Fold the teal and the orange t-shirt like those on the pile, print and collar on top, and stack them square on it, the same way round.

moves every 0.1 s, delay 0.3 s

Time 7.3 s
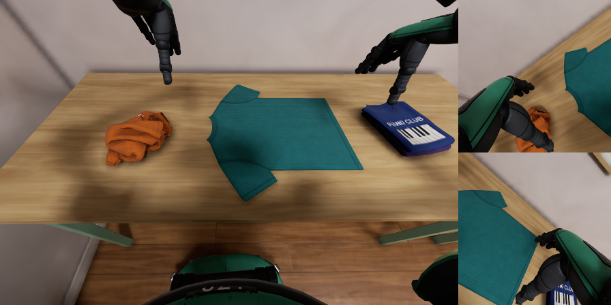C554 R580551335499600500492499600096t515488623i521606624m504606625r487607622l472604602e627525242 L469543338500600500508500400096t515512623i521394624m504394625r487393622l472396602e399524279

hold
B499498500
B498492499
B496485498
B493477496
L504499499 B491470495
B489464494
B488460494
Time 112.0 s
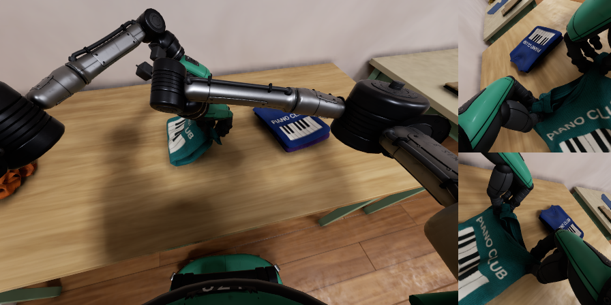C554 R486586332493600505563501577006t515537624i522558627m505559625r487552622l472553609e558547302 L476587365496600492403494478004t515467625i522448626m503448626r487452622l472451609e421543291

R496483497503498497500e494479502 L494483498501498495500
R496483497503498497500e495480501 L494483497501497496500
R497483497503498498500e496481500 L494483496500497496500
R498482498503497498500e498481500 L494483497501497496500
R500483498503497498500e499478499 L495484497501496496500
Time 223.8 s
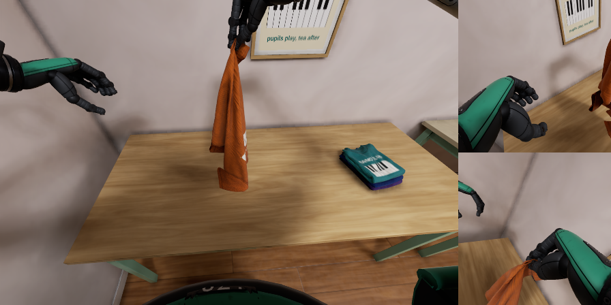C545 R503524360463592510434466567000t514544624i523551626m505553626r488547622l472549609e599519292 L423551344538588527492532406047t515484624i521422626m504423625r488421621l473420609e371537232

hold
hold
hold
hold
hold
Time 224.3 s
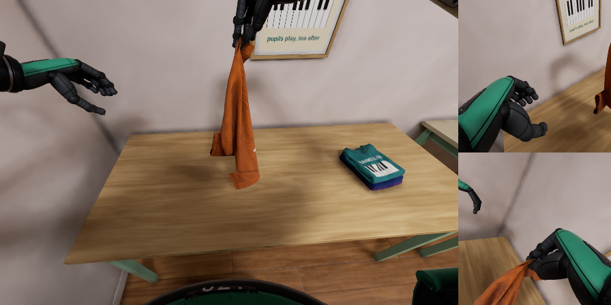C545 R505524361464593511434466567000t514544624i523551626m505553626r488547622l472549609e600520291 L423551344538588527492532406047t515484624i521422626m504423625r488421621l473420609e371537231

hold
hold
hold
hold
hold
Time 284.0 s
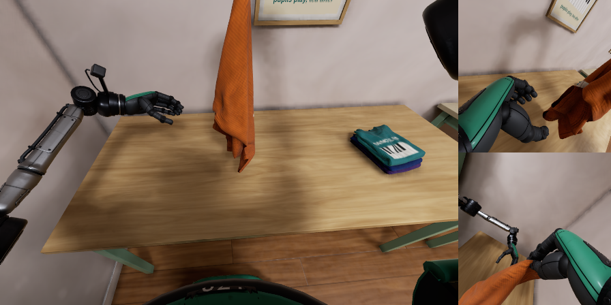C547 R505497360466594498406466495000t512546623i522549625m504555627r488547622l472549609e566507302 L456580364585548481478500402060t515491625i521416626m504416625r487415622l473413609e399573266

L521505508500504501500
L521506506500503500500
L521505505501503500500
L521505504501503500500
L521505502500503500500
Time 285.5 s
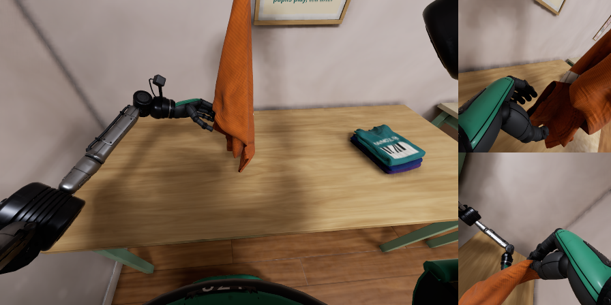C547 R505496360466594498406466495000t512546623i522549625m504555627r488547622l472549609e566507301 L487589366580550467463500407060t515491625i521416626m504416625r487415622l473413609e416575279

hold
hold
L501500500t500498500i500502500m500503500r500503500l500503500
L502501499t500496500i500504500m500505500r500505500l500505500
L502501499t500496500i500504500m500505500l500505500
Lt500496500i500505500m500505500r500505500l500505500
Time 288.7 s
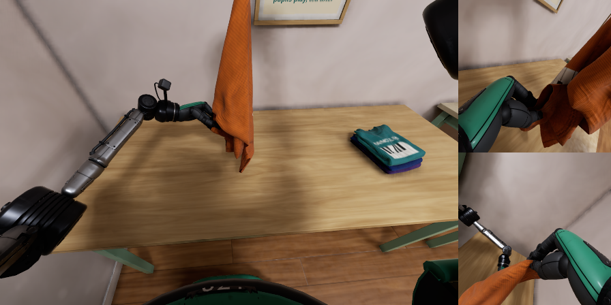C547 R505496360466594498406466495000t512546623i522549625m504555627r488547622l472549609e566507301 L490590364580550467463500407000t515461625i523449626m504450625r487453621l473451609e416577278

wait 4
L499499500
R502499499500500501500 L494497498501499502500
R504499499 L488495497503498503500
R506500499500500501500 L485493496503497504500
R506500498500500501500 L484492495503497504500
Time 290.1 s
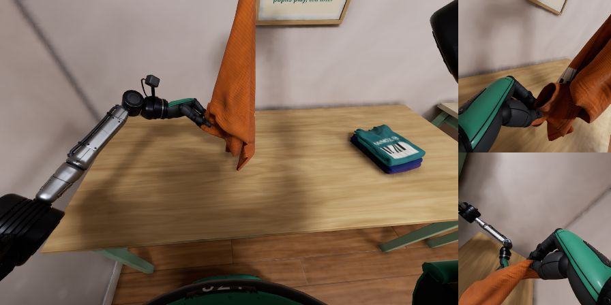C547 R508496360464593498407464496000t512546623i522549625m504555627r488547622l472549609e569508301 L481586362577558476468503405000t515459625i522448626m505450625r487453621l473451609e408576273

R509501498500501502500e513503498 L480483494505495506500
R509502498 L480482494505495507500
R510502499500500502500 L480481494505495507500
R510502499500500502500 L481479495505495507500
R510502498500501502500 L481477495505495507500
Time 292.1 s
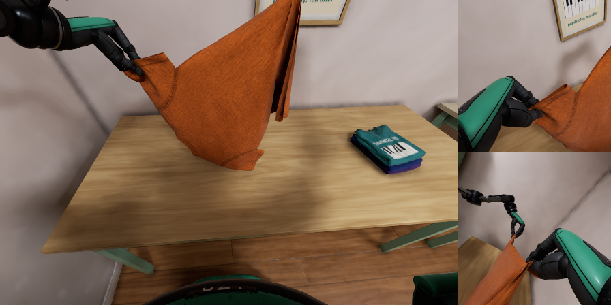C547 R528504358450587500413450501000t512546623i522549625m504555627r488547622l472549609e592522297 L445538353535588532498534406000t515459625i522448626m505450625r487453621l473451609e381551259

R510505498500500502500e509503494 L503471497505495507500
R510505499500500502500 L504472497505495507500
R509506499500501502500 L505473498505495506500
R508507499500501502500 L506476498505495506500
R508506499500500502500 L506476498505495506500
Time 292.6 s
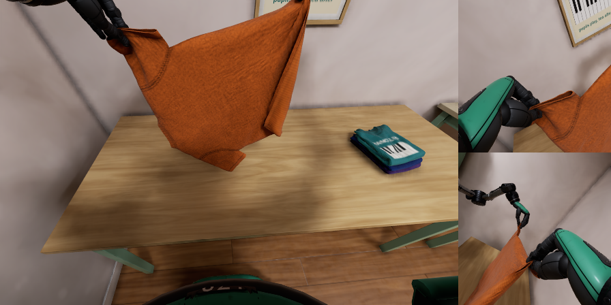C547 R534507357447585501415447501000t512546623i522549625m504555627r488547622l472549609e597526294 L445522352520588543503544410000t515459625i522448626m505450625r487453621l473451609e384545265

R508506498 L507477499505496506500
R507505498500500501500 L508478499504496505500
R506505499500501502500 L508480499504496505500
R506505499 L508482499503497505500
R506504499499500501500 L508484499503497504500
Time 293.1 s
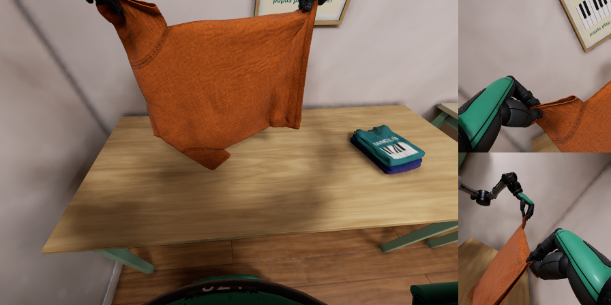C547 R538511357445583501417445502000t512546623i522549625m504555627r488547622l472549609e600529291 L447510352506585552505552415000t515459625i522448626m505450625r487453621l473451609e389538273

R505503499499500501500 L507486499503497503500
R503502499 L504492500502499502500
L502497500
hold
hold
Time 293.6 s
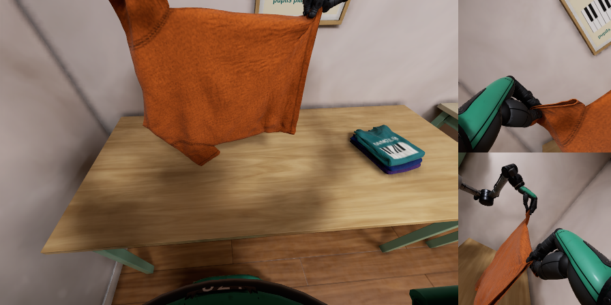C547 R541513356442582501418442503000t512546623i522549625m504555627r488547622l472549609e603531290 L451501351496582557506557418000t515459625i522448626m505450625r487453621l473451609e394532279

hold
hold
hold
hold
hold
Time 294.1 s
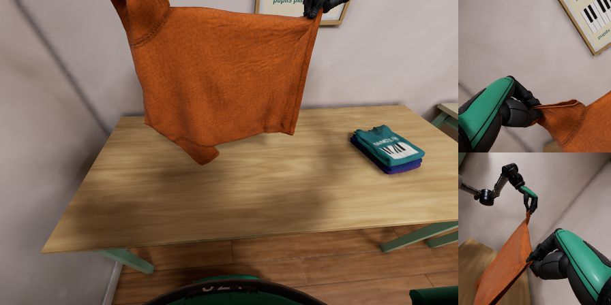C547 R541513356443582501418443503000t512546623i522549625m504555627r488547622l472549609e603532289 L451501352496582557505557418000t515459625i522448626m505450625r487453621l473451609e395532280

hold
hold
hold
hold
hold
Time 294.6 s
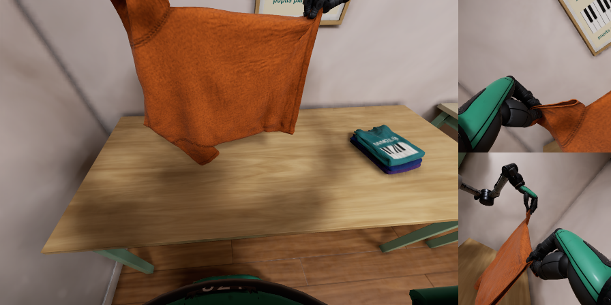C547 R541513356443582501418443503000t512546623i522549625m504555627r488547622l472549609e603532289 L451501352496582557505557418000t515459625i522448626m505450625r487453621l473451609e395532280

hold
hold
hold
hold
hold
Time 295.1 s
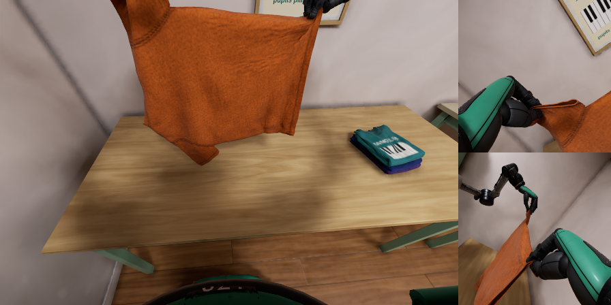C547 R541513356443582501418443503000t512546623i522549625m504555627r488547622l472549609e603532289 L451501352496582557505557418000t515459625i522448626m505450625r487453621l473451609e395532280

hold
hold
hold
hold
hold
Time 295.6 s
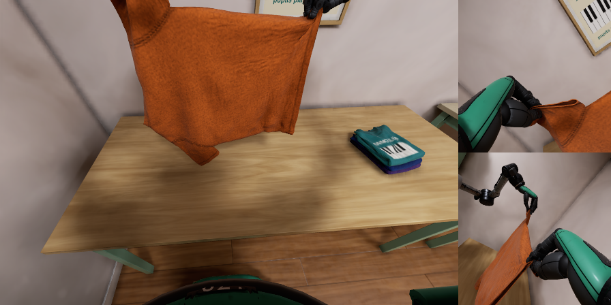C547 R541513356443582501418443503000t512546623i522549625m504555627r488547622l472549609e603532289 L451501352496582557505557418000t515459625i522448626m505450625r487453621l473451609e395532280

hold
R500499498 L500500498499499500500
R499499496500501500500 L499500497498498500500
R499499493 L499501496497496499500
R499499490500501499500 L499502495497495499500
R500499489500502499500 L499502493496495499500
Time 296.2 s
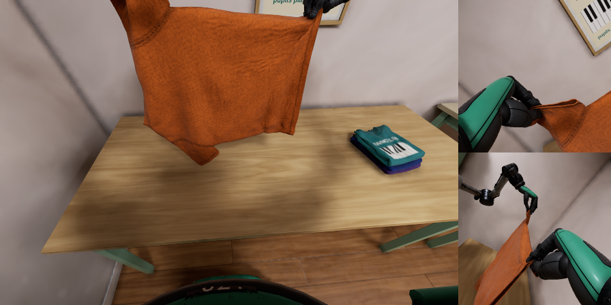C547 R541513356443582501418443503000t512546623i522549625m504555627r488547622l472549609e603532289 L451501351496582557506557418000t515459625i522448626m505450625r487453621l473451609e395532280

R499498488500502499500 L499502492495495499500
R499498486500502499500 L499502492495494499500
R498498485500502498500 L498503492494493499500
R498498484500503498500 L498503492494492498500e501488500
R498499484e512497486 L498503491494492498500e500483496
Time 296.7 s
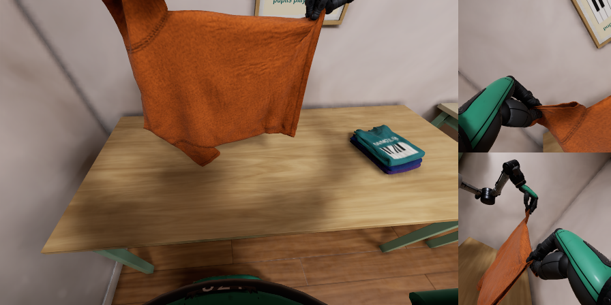C547 R540513352444583503418444505000t512546623i522549625m504555627r488547622l472549609e607533285 L451502349494586551513552415000t515459625i522448626m505450625r487453621l473451609e397530281

R498499484499502499500e511498486 L498503490493492499500e499483497
R499497484500503499500i496475486 L498503491493493499500e500484497
R499498484500503499500 L498504492494493498500e499486496
R498498485500502499500 L498503492494493498500e500485496
R498499486499502498500 L498503492494493499500e499483494
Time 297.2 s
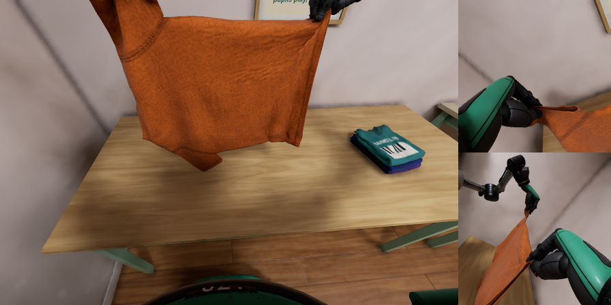C547 R539512343447584505416446509000t512546623i522549625m504555627r488547622l472549609e613532279 L450504343490591539527541413000t515459625i522448626m505450625r487453621l473451609e398523281

R499498487 L498502493495494499500e497481491
R499499488500502499500 L498502494496495499500e497481490
R499499490500502499500 L498501494496495499500e498483491
R499498492 L498501495497496499500e499489494
R499499495 L499501497498497499500e500492496
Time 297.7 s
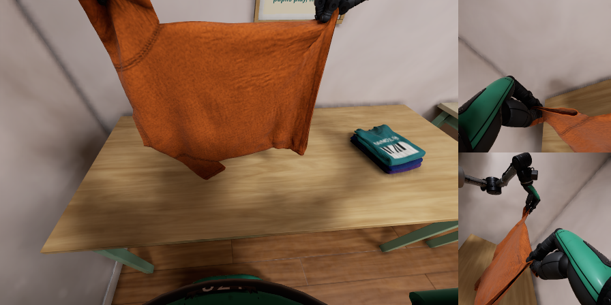C547 R539512335449586507415449513000t512546623i522549625m504555627r488547622l472549609e617531272 L448506339488595528540530413000t515459625i522448626m505450625r487453621l473451609e397514278

R500499498
hold
hold
hold
hold
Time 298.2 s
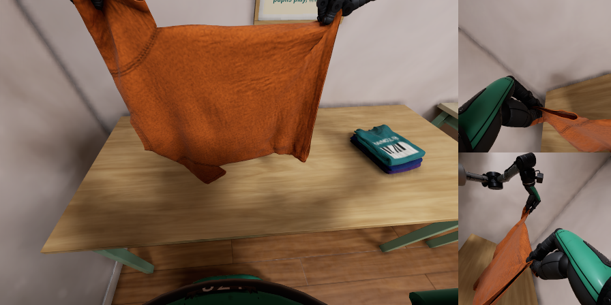C547 R538511332450586508415449515000t512546623i522549625m504555627r488547622l472549609e619531270 L448507336488597523545526415000t515459625i522448626m505450625r487453621l473451609e396508275

R500500499500501500500
hold
hold
hold
hold
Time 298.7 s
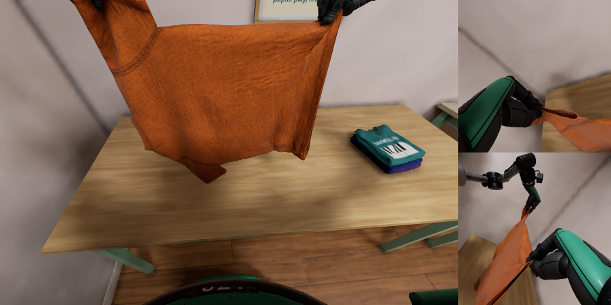C547 R538511332450586508415449515000t512546623i522549625m504555627r488547622l472549609e619531269 L448507336488597523545526415000t515459625i522448626m505450625r487453621l473451609e396508275

hold
hold
hold
hold
hold
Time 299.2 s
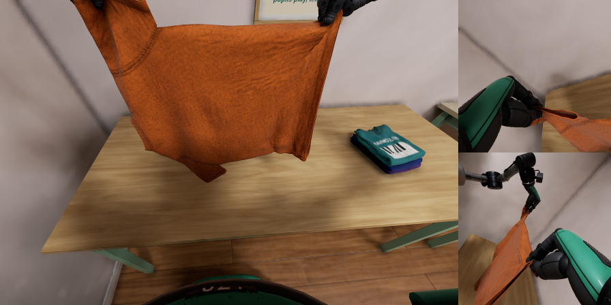C547 R538511332450586508415449515000t512546623i522549625m504555627r488547622l472549609e619531269 L448507336488597523545526415000t515459625i522448626m505450625r487453621l473451609e396508275

hold
hold
hold
hold
hold
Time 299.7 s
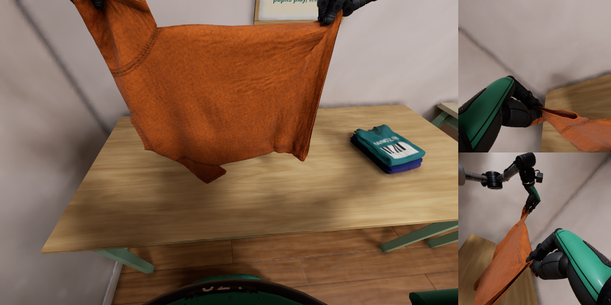C547 R538511332450586508415449515000t512546623i522549625m504555627r488547622l472549609e619531269 L448507336488597523545526415000t515459625i522448626m505450625r487453621l473451609e396508275

B499499500
B494496498
B486492496
R502499497500500500500 B476486493
B468481491
B462478489
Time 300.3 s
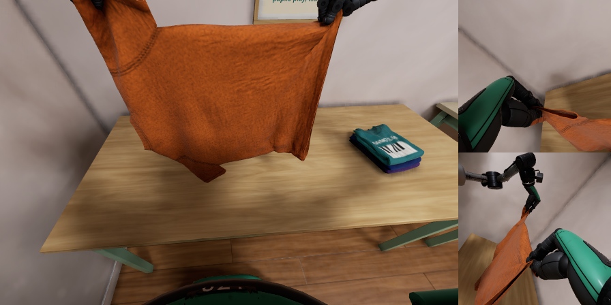C547 R538512331450586508415450515000t512546623i522549625m504555627r488547622l472549609e619531269 L448507336488597523545525415000t515459625i522448626m505450625r487453621l473451609e396508274

R504498495 B459476488
B458475488
B460476489
B464479490
B469482491
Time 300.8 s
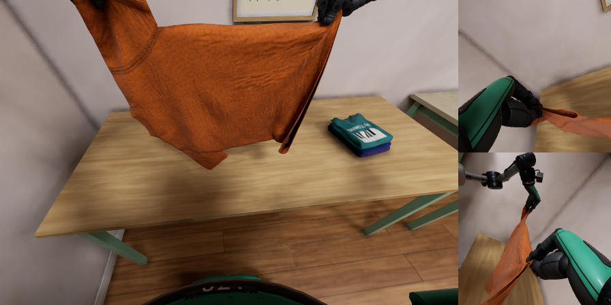C547 R538511332450586508415450515000t512546623i522550625m504555627r488547622l472549609e617531273 L448507336488597523545526415000t515459625i522448626m505450625r487453621l473451609e394508277

B477486493
B486492495
hold
hold
hold
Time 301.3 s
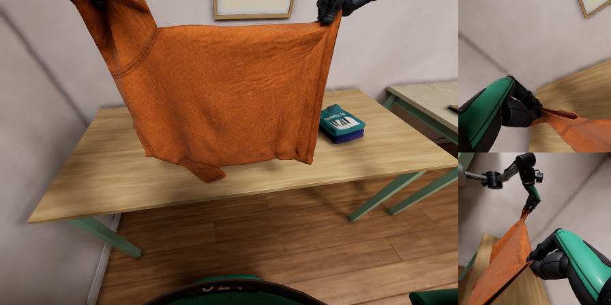C547 R538511332450586509415449515000t512546623i522550625m504555627r488547622l472549609e618531272 L448506337488596523545526415000t515459625i522448626m505450625r487453621l473451609e395508277

hold
hold
hold
hold
L499500500
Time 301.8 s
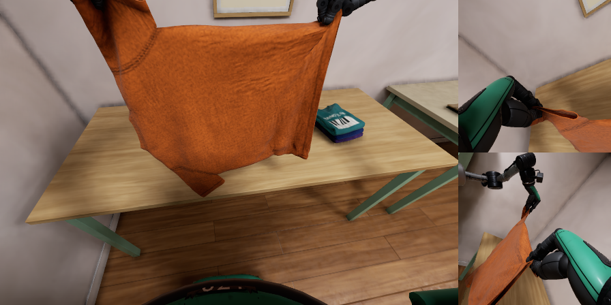C547 R538512332450586508415450515000t512546623i522550625m504555627r488547622l472549609e620531269 L448507336488597523545526415000t515459625i522448626m505450625r487453621l473451609e397508274

hold
hold
hold
hold
hold
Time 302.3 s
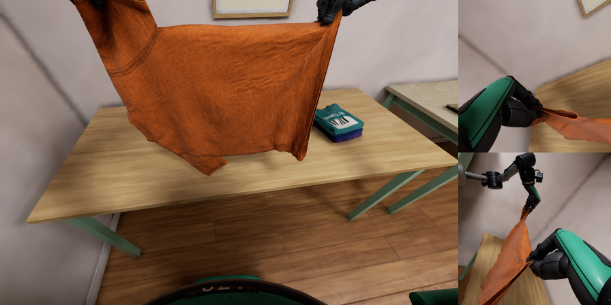C547 R538511332450586508415450515000t512546623i522550625m504555627r488547622l472549609e619531269 L448507336488597523545526415000t515459625i522448626m505450625r487453621l473451609e396508275

hold
hold
hold
hold
hold
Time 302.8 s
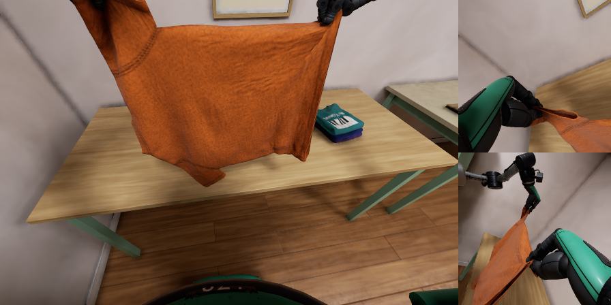C547 R538511332450586508415450515000t512546623i522550625m504555627r488547622l472549609e619531270 L448507336488597523545526415000t515459625i522448626m505450625r487453621l473451609e396508275

hold
hold
hold
hold
hold
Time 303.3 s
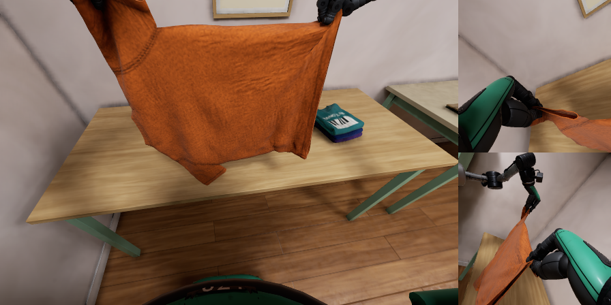C547 R538511332450586508415450515000t512546623i522550625m504555627r488547622l472549609e619531270 L448507336488597523545526415000t515459625i522448626m505450625r487453621l473451609e396508275

hold
hold
hold
hold
hold
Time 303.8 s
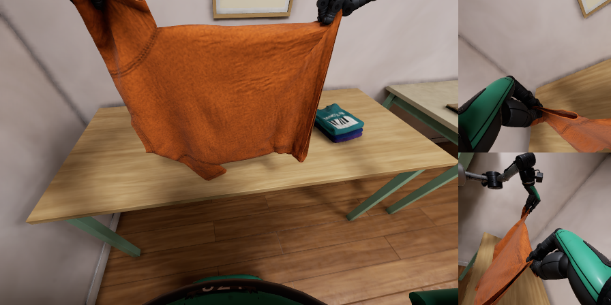C547 R538511332450586508415450515000t512546623i522550625m504555627r488547622l472549609e619531270 L448507336488597523545526415000t515459625i522448626m505450625r487453621l473451609e396508275

hold
hold
hold
hold
hold
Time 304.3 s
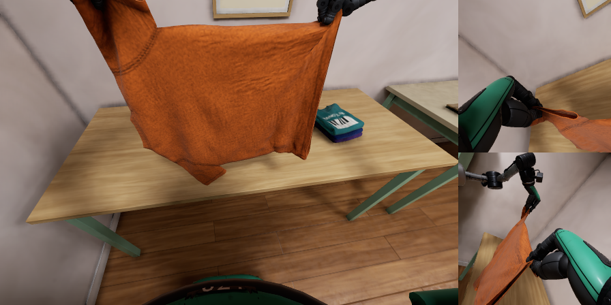C547 R538511332450586508415450515000t512546623i522550625m504555627r488547622l472549609e619531270 L448507336488597523545526415000t515459625i522448626m505450625r487453621l473451609e396508275

hold
hold
hold
hold
hold
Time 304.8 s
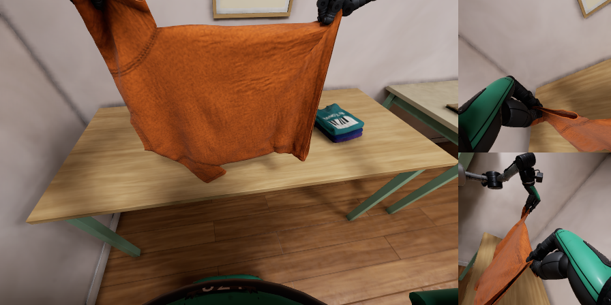C547 R538511332450586508415450515000t512546623i522550625m504555627r488547622l472549609e619531270 L448507336488597523545526415000t515459625i522448626m505450625r487453621l473451609e396508275

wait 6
R500504500500501500500 L500504500500504500500
R500508500501501499500 L500508500501507501500e491503492
R500510500501501499500 L500511500e491501491
R500511501500501500500 L499512501501502500500e494500493
R500513502 L500513502e494499493
R500515503500501500500 L500514503501501500500e494498492
